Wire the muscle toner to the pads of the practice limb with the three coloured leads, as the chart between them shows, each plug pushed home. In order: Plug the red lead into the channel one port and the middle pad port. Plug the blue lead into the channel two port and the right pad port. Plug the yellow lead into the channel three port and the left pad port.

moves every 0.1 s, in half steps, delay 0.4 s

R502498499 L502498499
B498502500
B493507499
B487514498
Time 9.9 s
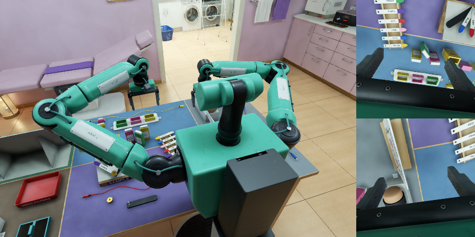C540 R530665477501600501403501474110e621622480 L454641445501600500404501473110e390601380

B480522497
B473528497
B467534496
B463539495
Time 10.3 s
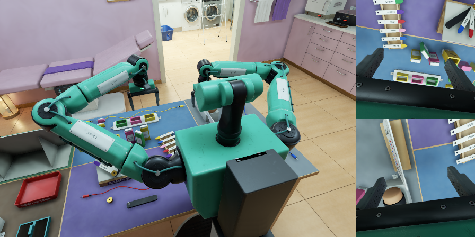C540 R529665475501600500403501474110e620622476 L453641443501600499404500473110e388600377

B459544494
B456547494
B454550494
B453551494
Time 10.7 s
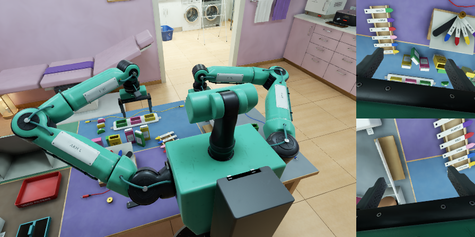C540 R521665460501600500403501475110e614622464 L445641429501600500403501474110e381600366

B453551494
B453550494
B455547494
B458545494
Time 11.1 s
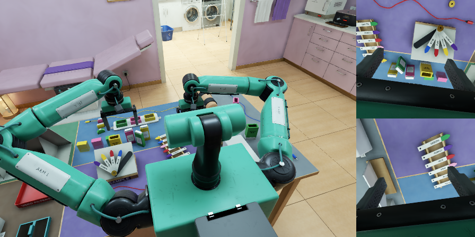C540 R506665434501600500403501477110e598622433 L430641404501600500403501476110e363600341

B462541495
R502500500 B467536496
B472530497
B478523497
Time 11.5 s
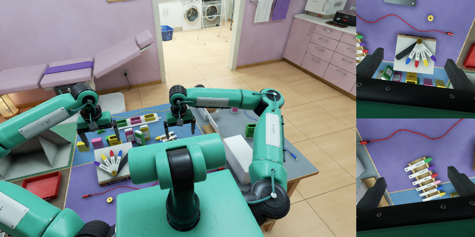C540 R493665410501600501402501479110e585622408 L416641382501600500403501478110e348601320

B484516498
B491509499
hold
hold
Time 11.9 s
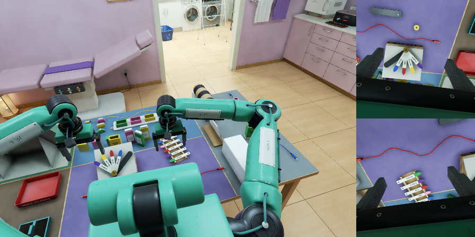C540 R484665396501600501402501480110e577622395 L407641369501600500402501479110e340600309

hold
hold
hold
R518504503504514501495 L494510501504488501495
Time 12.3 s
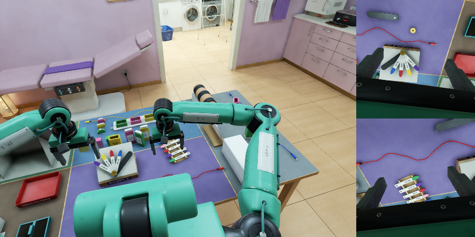C540 R482665393501600500402501480110e574622390 L405641366501600500402501479110e337600304

R538512513506528501484 L486526510506472501484
R562520519508542501500 L479542517509458504500
R575524523512554500489 L472552521511446506489
R585526525514562498500 L468558523513440508500e493510495
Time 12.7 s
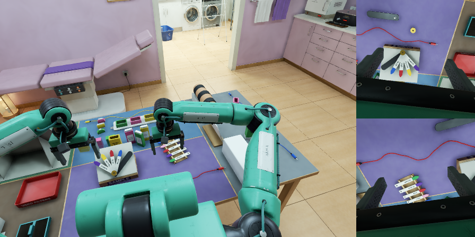C540 R483665393501600501401501484105e575622389 L404642366501600501403501476105e336601304

R587528527513564496488 L464562522513436508488e496508499
R589528528513566494500 L462562522512436510500e499508506
R591528526514566492489 L459562523510436512489e502508514
R591528526512566490500 L462562522508436512500e506506523
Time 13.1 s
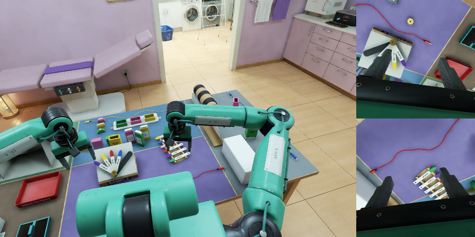C540 R496670398502600508401500515083e585624386 L399651370496600506415500447083e335604303

R591528526510566490488 L462562520508436514488e509504530
R591528524510564490500 L460564519505436515500e512504537
R592534522508564487490 L462568518503436515490e515508543
R586550519506560487500 L465580516504440513500e516516548
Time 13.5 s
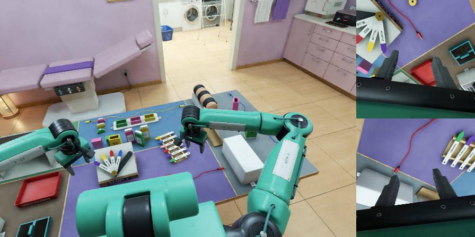C540 R517677405513598515424501565060e601627377 L390667375483598508455500411060e334606304

R576568518504554489500 L467598513502446513500e511536553
R553588511504540491500 L478610508501462508500e507552552
R529602507503522494500 L489612506499478504500e498574544
R512604500501508496500 L494608501502490502500e494576533
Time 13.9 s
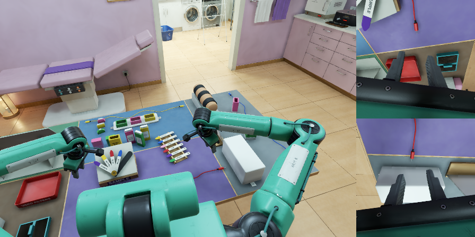C540 R534683409526596512457500590038e607629373 L382680379471596501495499400038e336607310

R505596497500502498497 L498598498502498500497e497558526
R500572498 L501572496e506536523
R500548498 L502548498
R498522498 L500522498
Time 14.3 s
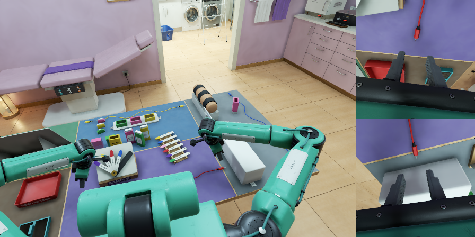C540 R544706412534594506481501598038e610639372 L378707381466594492520499402038e337621322

L500504498500500500500
hold
hold
L500498498
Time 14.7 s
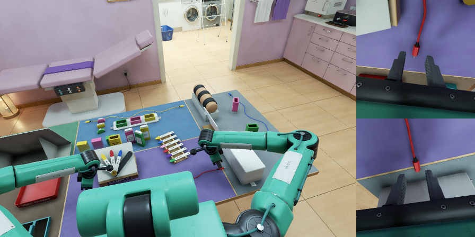C540 R544718412534594506481500598035e609643373 L378718381466594493520500402035e337626325

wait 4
R501496496 L501498496
hold
hold
L498496498
hold
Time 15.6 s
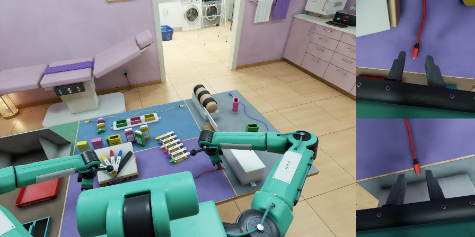C540 R544718412534594506481500598035e609643373 L378718381466594493520500402035e337627325

R500502500500500500496 L498502498500500500496
R504518503 L492518497
R509534504500500502500 L485532495500500498500e492528497
R511538504500500502497 L483534495500500498497e491530494
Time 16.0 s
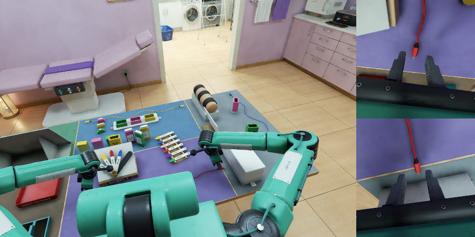C540 R544717412534594506481500598035e609643373 L378718381466594493520500402035e337627325

R510532502502502500495 L487530496502500500495
R510526502 L491526496502500500500
R510524500500500500500 L492522497
R506514499 L494514497
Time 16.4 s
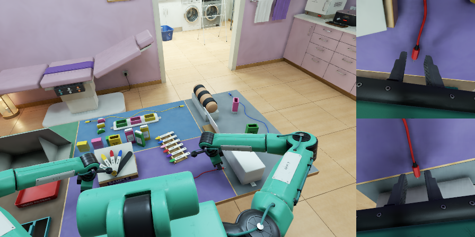C540 R546724413533594506481501598028e609646372 L375724380467594493520499402028e336631323

hold
hold
hold
R500498498500500500474 L500498498500500500474
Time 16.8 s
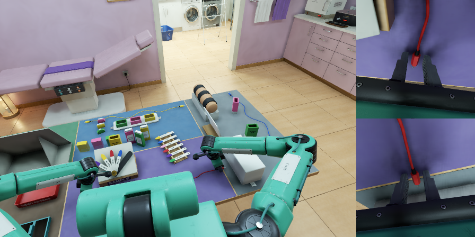C540 R548729413534594506482500598026e609648372 L373729380467594493520500402026e335633323

hold
hold
hold
hold
hold
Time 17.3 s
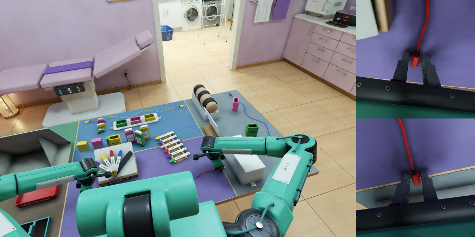C540 R548729413534594506482500598013e609648372 L373729380467594493520500402014e335633323

R498476498 L502476498
R496452497 L504452499
R494424497 L504424499
R492406497e500462498 L507406497
R491392496e500454498 L509394497e501452484
R491386494500498500500e501456496 L509388497500502500500e505446485
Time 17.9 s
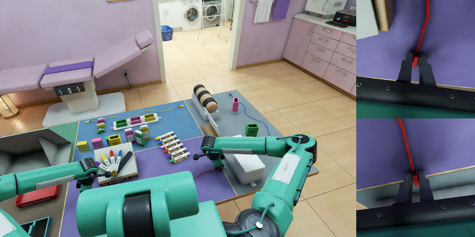C540 R547726413534594506482500598013e610646372 L373726380467594493520500402013e335631322

R491384492499494504500e506458491 L509384495500506498500
R492388488499488506500e506464489 L508388489499512496500
R493388483497480508500e511464484 L507388483499520492500
R494390479496472511500e516466476 L508390475500528488500
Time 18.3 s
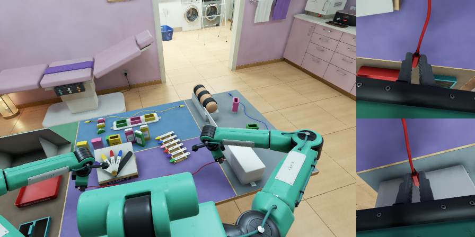C540 R546708413533594506482500598013e611640371 L375709380467594494520500402013e334625318

R495392473495462515500 L510392469501534484500
R494394466493456517500 L510394465499540482500
R496402467491458517500 L509404463497540483500
R497414471489462514500 L508416467497536485500
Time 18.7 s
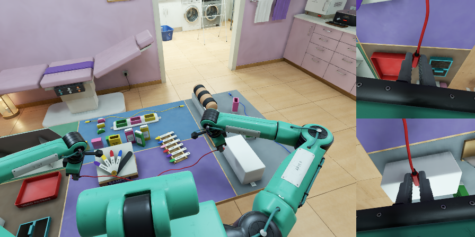C540 R544684411529595508473500596013e613631368 L377684378470595497511500401013e333615311

R498438477492472511500 L506436475496528487500
R499458484495482507500 L503458482495518491500
R499480492497490504500 L502480490497508495500
R501492496 L501492496
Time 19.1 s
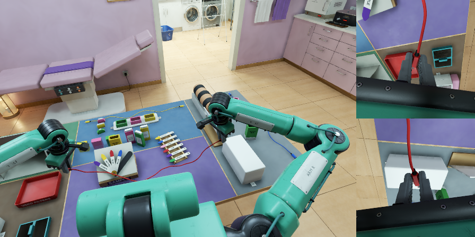C540 R543660404513599510443499582013e618626360 L379660370484599504480501402013e329614296

hold
hold
hold
hold
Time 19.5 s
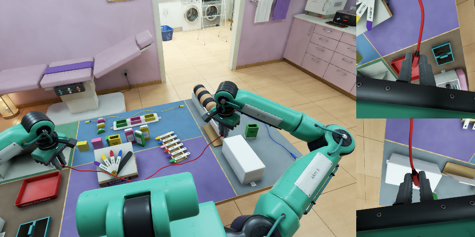C540 R543652401507599507433499575013e619625359 L380652368490599503469500405013e328613294

hold
hold
hold
B499498501
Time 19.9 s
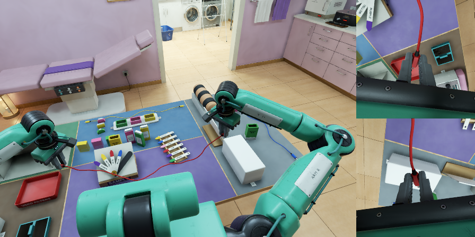C540 R543652401507599507433499575013e619625359 L380652368490599503469500405013e328613294

B499494502
B498490503
B496486505
B495481507
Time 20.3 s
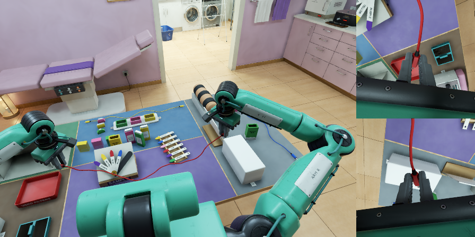C540 R543652401507599507433499575013e619625359 L380652368490599503469500405013e328613294

B495476508
B494473509
B493469511
B492465513
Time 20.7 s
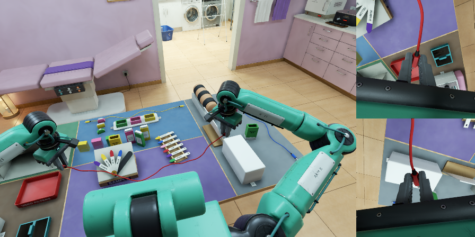C540 R545652402507599507433500574013e622625360 L382652367491600503470500405013e332613293

B491461514
B490457515
B489454516
B489451517
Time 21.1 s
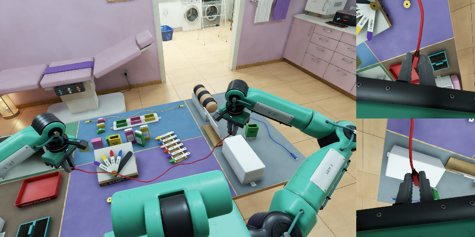C540 R553652403507599508431499572013e631625364 L391652364490600503472500404013e343613288

B488448518
B488444519
B487441521
B486439522
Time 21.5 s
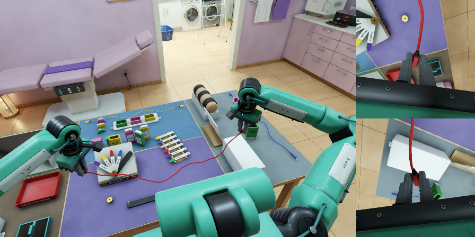C540 R565652406507599508428499569013e645625370 L406652359490600502477500403013e361613282

B486437522
R501498498 B486434523
B485432524
B484430524
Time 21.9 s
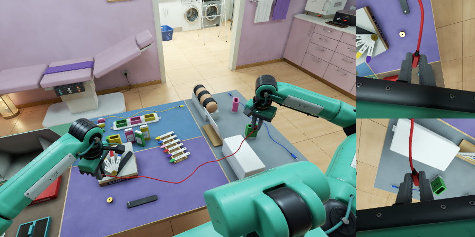C540 R581652410506599508424499565013e663625379 L425652354490600502482500402013e384613275

B484429524
B484427525
B484427526
B484425527
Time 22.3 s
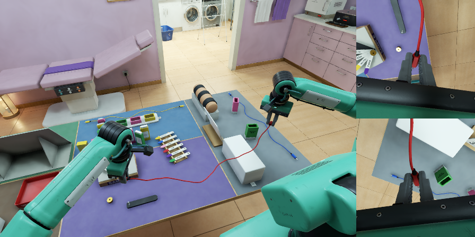C540 R600652417506599509419499559013e684625391 L448652350490600501489500401013e412613267

B484426526
B484425526
B484425526
B483424527
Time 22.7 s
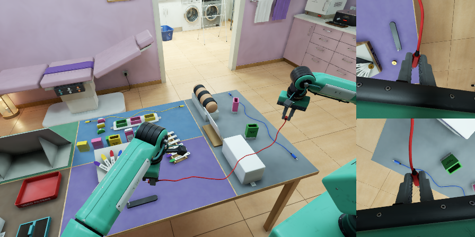C540 R623652426505599509415499552013e711625410 L477652347490599500498500400013e453613261

B483426526
B484426525
B485427525
B485429525
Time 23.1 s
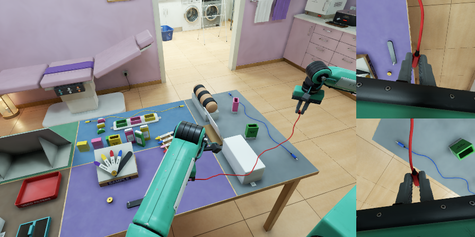C540 R640652435504599510411499546013e727625423 L500652346490600500504500400013e478613259

B484430525
B485431524
B485434523
B486435523
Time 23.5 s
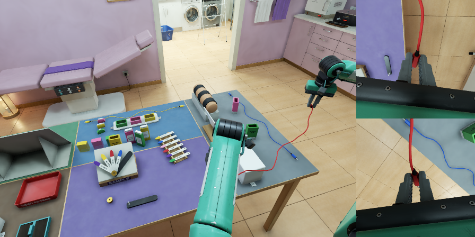C540 R660652447503599510408499539013e747625441 L527652347490599499512500401013e511613259

B486438522
B487440521
B487444520
B488446519
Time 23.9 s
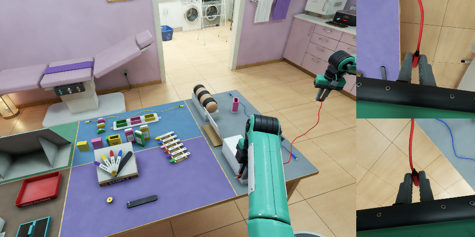C540 R677652459503599510405499533013e764625460 L551652350490599498519500402013e542613261

B489450517
B489453516
B490456515
B491460514
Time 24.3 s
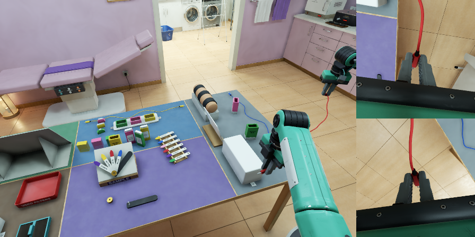C540 R690652471502599510404499526013e777625477 L572652354490599497525500403013e568613264

B492464513
B492468512
B493471510
B494475508
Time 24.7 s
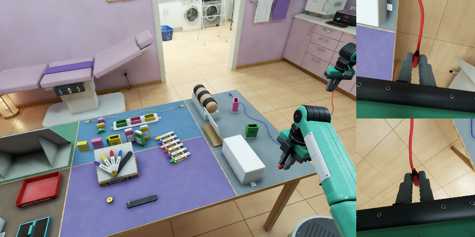C540 R701652481502599510402499522013e788625491 L589652358490599497530500405013e590613268

B495479507
B496484506
B498488504
B499493503
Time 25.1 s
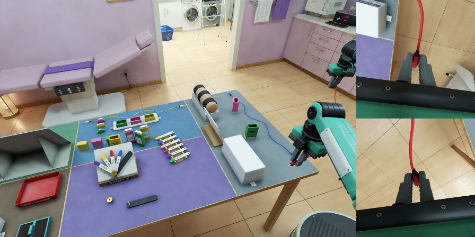C540 R708652488501599510402499518013e794625501 L600652361491599497534500406013e604613272

hold
B500497502
B502493505
B505487510
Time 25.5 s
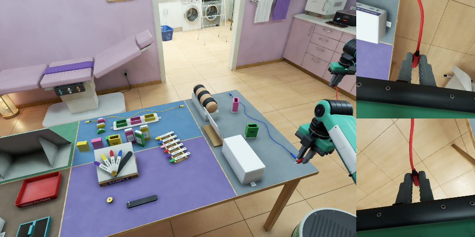C540 R712652492501599510401499516013e798625507 L606652364490599496535500406013e612613274

B507481514
B509476519
B512471523
B514465527
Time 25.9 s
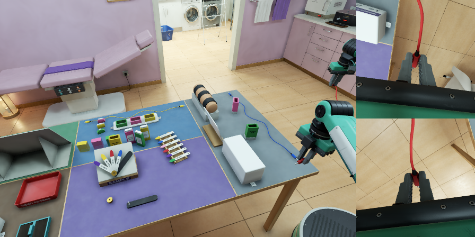C540 R711652493501599511401499515013e797625511 L607652363491600497536500407013e615613275

B515460530
B517456534
B519452537
B521448541
